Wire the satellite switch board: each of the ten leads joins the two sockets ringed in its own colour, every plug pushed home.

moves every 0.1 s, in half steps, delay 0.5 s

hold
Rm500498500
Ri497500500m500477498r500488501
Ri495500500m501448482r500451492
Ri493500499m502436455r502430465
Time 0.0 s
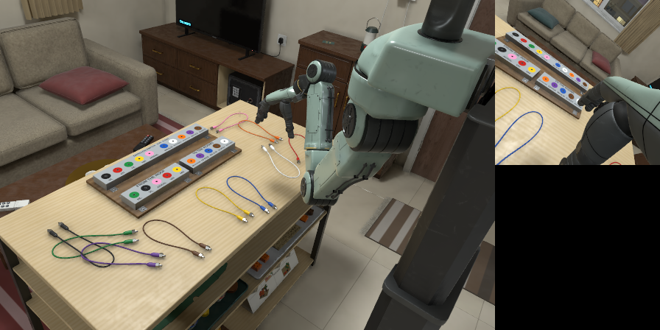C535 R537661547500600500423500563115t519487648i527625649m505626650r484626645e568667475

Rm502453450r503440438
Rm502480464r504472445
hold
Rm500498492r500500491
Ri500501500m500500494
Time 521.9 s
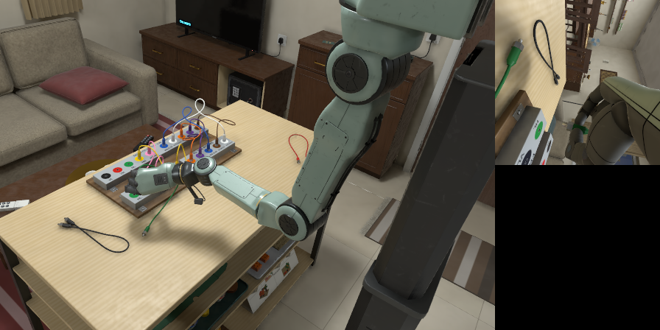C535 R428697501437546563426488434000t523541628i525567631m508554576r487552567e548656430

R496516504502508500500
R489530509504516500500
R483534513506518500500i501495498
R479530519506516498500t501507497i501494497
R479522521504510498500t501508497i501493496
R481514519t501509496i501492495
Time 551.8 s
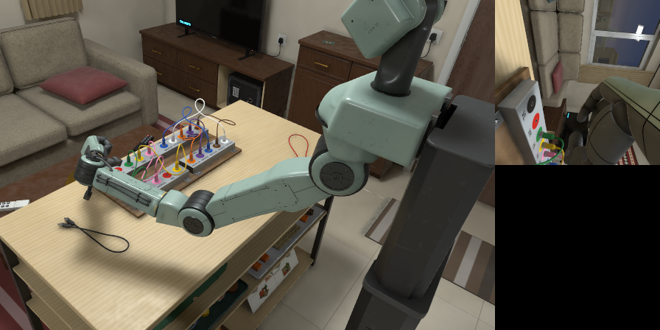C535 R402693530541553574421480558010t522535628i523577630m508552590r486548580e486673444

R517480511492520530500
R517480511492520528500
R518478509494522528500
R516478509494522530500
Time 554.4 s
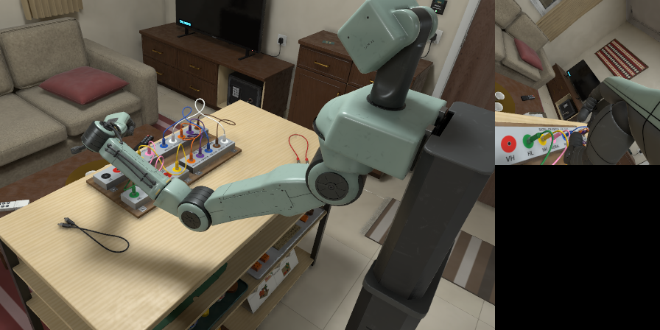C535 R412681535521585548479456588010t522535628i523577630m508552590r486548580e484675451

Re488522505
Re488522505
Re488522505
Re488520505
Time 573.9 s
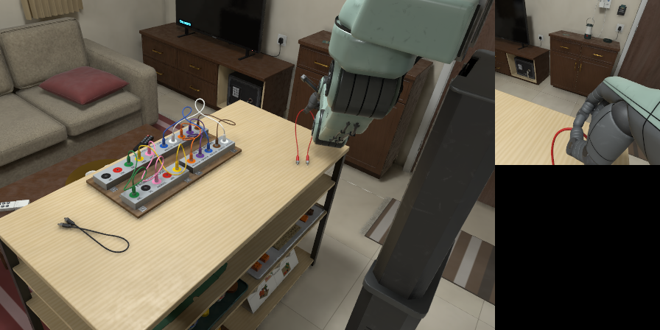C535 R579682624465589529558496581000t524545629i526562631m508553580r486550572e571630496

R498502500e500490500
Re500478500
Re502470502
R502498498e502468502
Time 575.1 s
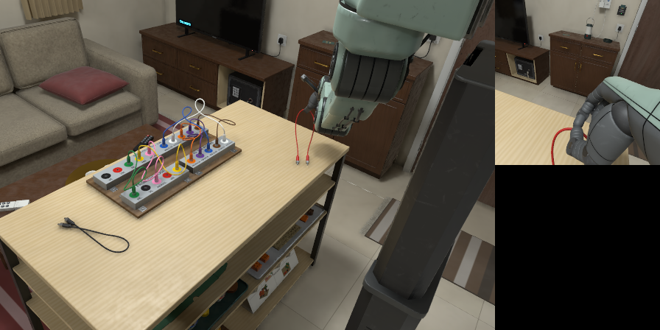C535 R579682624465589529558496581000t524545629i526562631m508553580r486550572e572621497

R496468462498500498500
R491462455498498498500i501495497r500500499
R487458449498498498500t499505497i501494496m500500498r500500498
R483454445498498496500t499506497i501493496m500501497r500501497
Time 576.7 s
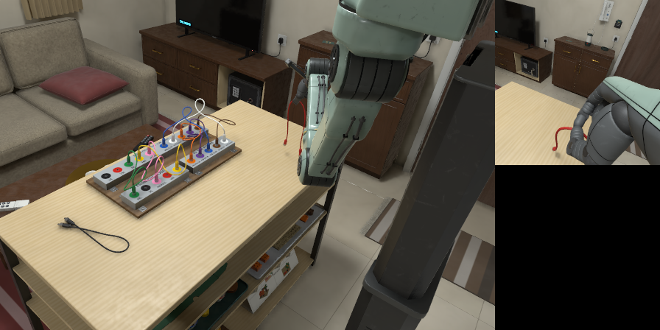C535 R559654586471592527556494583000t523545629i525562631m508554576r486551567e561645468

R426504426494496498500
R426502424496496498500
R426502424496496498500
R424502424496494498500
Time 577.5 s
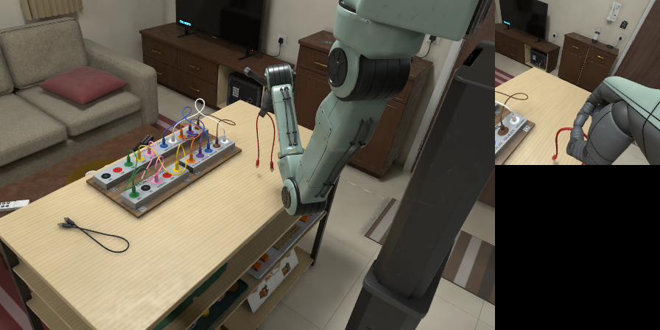C535 R527653552474594522553495584000t523545629i525562631m508554576r486551567e551653447

R424502424498494500500
R424502424498494500500
R424502424496494500500
R426504424496492500500
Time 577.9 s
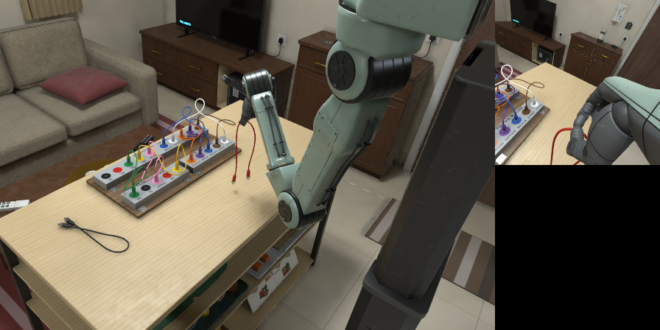C535 R511654535475595519550496586000t523545629i525562631m508554576r486551567e549655439

R426502424498492500500
R426502424498492502500
R424502424498490502500
R424504424496490502500
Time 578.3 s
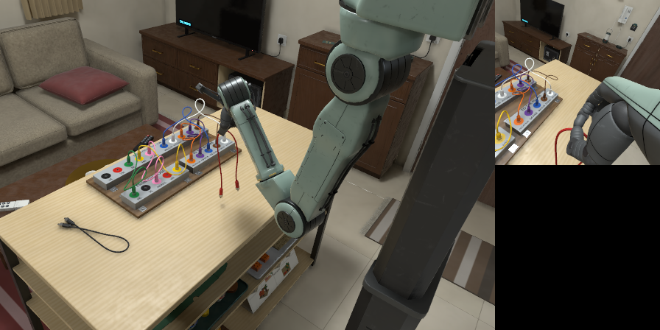C535 R495654518475595518547496588000t523545629i525562631m508554576r486551567e547656433

R424504426496490504500
R434510436498490502500
R445520451496492498500
R471540478496496494500
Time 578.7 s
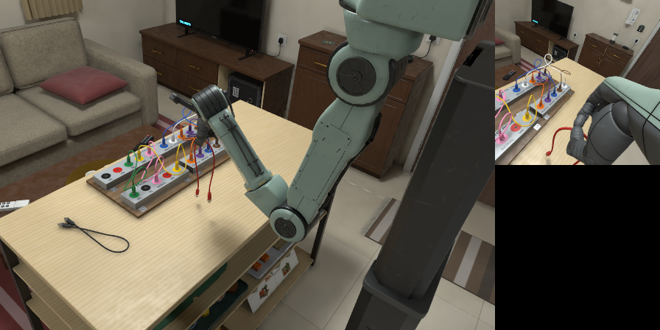C535 R479654501474595516542497590000t523545629i525562631m508554576r486551567e544656429

R499560510496502492500
R524570537497506490500
R539570556499506490500
R546562567500506492500
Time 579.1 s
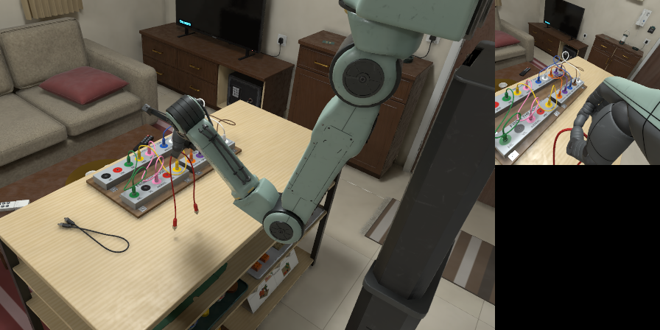C535 R464656486472595513536498593000t523545629i525562631m508554576r486551567e539655427

R550554573500506492500
R550548577502506494500t500507497
R552544579504506496500
R554544579504506496500
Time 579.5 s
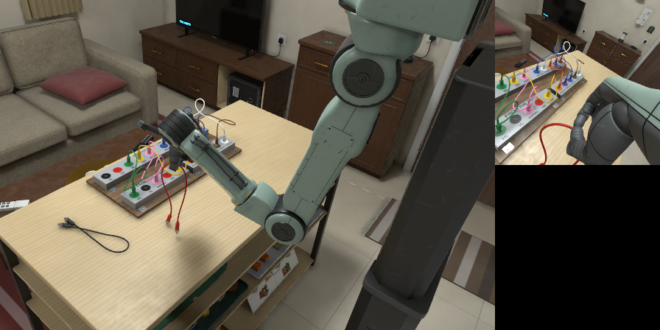C535 R466669490479597511538498592000t523545629i525562631m508554576r486551567e540655427

R554546577504506496500
R550552573502504496500
R546560569502502496500
R541570562500500496500
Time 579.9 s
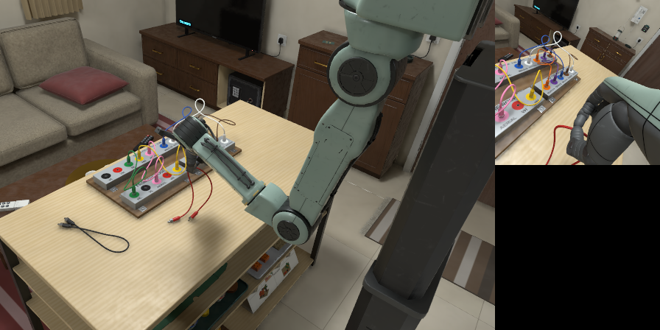C535 R477681506485598512542496590000t523545629i525562631m508554576r486551567e545656428

R537580556
R533584548498500498500
R530584542
R522572533500500500500
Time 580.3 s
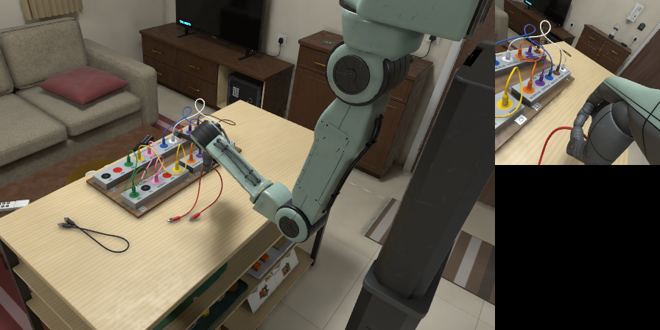C535 R488693523488598513545494589000t523545629i525562631m508554576r486551567e548656430

R517560525
R513548519
R511540517
R507526510
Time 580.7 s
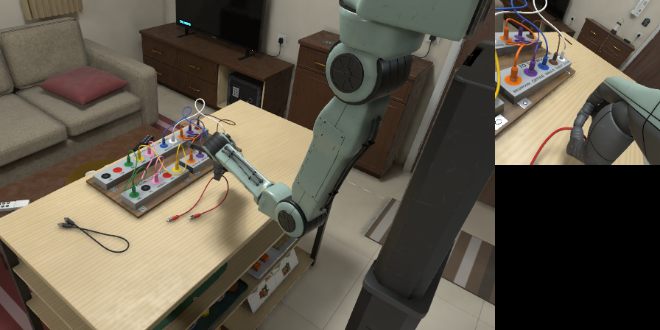C535 R496710534490599511545495589000t523545629i525562631m508554576r486551567e548656433

hold
R500500500500498500500t499505497i501494496
Rt499504498i501495497m500500501r500500501
R500500500t499503498m500500502r500499502
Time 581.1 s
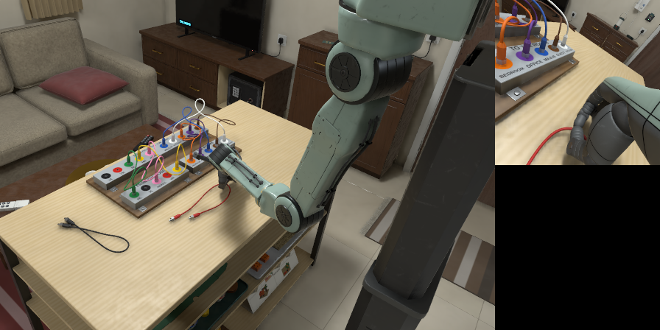C535 R500723540490599510545495589000t523545629i525562631m508554576r486551567e547655436

Rr500499503
Rt499502499i500498498m500499503r500499503
R502498498t499498499i499505499m500498505r500499506
R502484496t499494500i499512500m499499509r500498508
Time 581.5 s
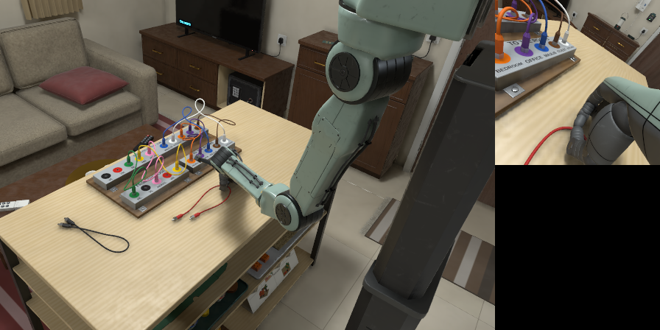C535 R501726540490599510544495589000t523545629i525562631m508554576r486551567e547655437

R498466496t499492500i498513500m499500506r500498508
R494460492500498500500m500500503r500499505
R493466486498492502500m500500503r500500502
R491478481496484506500
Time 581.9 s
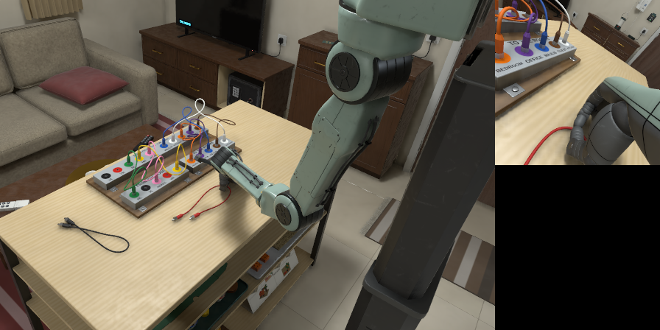C535 R501726540490599511544495590000t523545629i525562631m509553579r486550571e547655437

R491484479495474510500m500500503
R489486475495468512500
R488486469495468512500
R486488467495468512500
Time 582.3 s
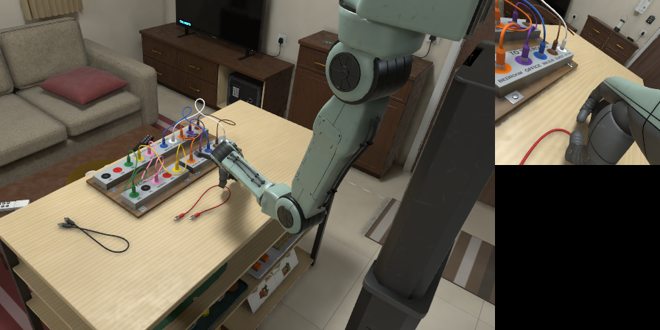C535 R500719539489599510543495590007t522538629i524575630m508552586r487548579e548655435

R484490469495468514500
R486492469495468514500
R486494469497468514500
R486496469497468514500
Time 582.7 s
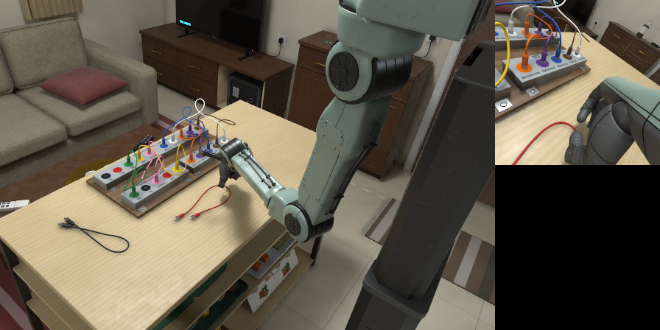C535 R497715533481598504524501597008t522537629i524576631m508552589r487548580e552657430

R486498469495468514500
R486502469495468514500
R486506469497468514500
R486506471497468514500
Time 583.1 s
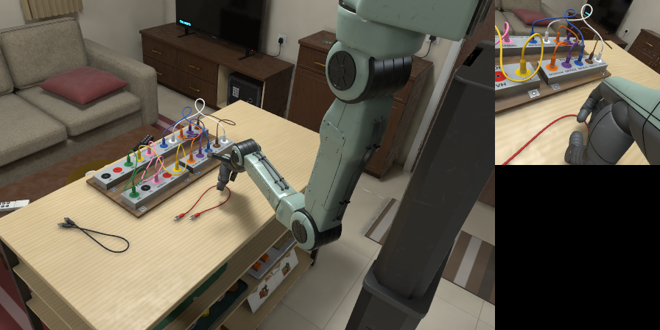C535 R494713526472596495499505600008t522537629i524576631m508552589r487548580e557657424

R486508471497468514500
R486510471497468514500
R486510471497468514500
R486510471497468516500
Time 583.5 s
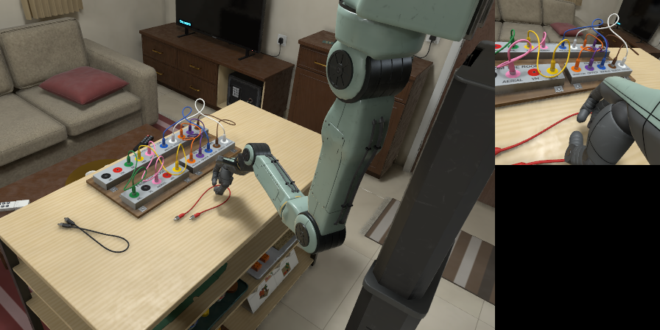C535 R490713518465592485474506596008t522537629i524576631m508552589r487548580e558657421

R486512471497470516500
R489510477499476514500
R491506483499480510500
R495502490500488506500
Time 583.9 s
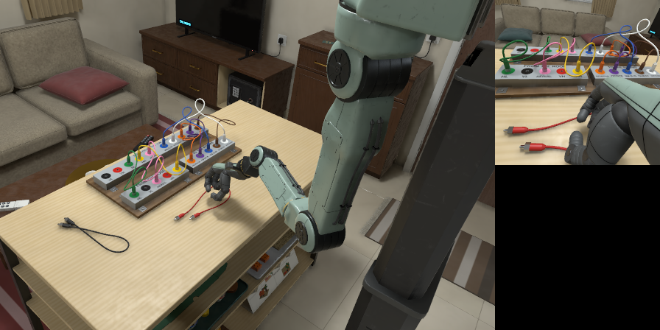C535 R486714511461588474451504587008t522537629i524576631m508552589r487548580e558657422

hold
hold
R491514487
R477526475
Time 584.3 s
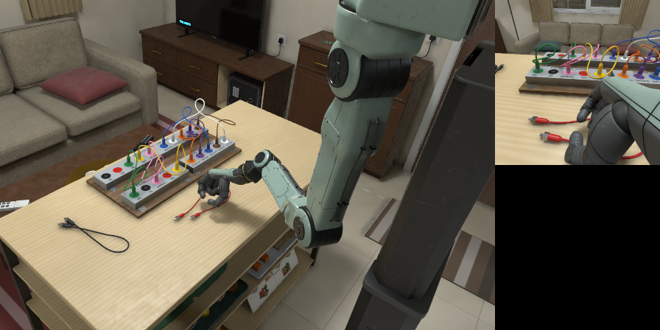C535 R483716506458584465434498575008t522537629i524576631m508552589r487548580e558657425

R472534466
R474534468500500498500
R481530477
R491522489
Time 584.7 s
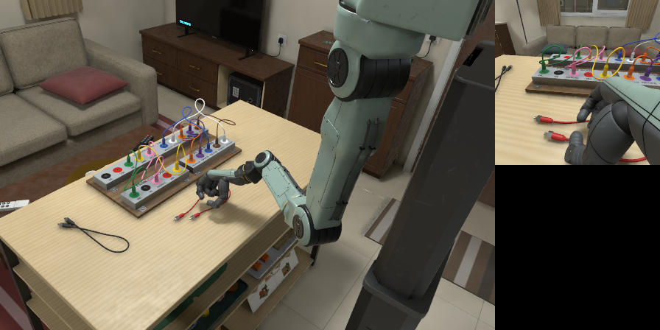C535 R483717504457583464431497573008t522537629i524576631m508552589r487548580e557657426

R496522496
R498520498
R500514498
Rt499501501i500498500
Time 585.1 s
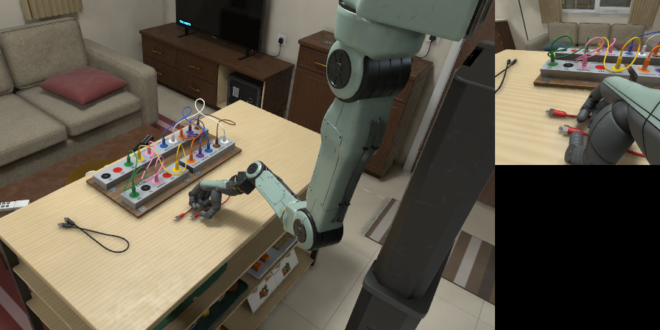C535 R477724498459583463431498573008t522537629i524576631m508552589r487548580e558657424

Rt499504501i501495500
hold
Ri501495500
Ri500495500
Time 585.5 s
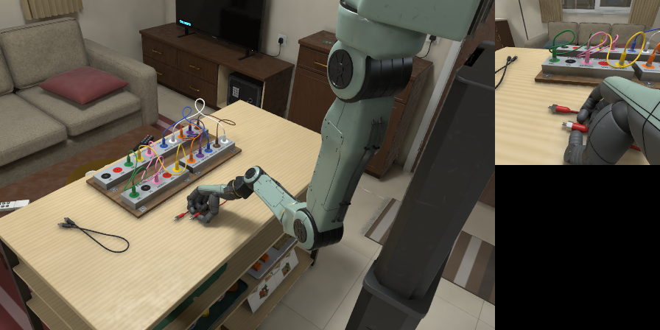C535 R476727497458583464431497573007t523537628i524576630m508552589r486548579e557657424

Rt498502500i500495500
Ri500499500
Ri501497498
Rt499505498i501493497m500500497r500501497
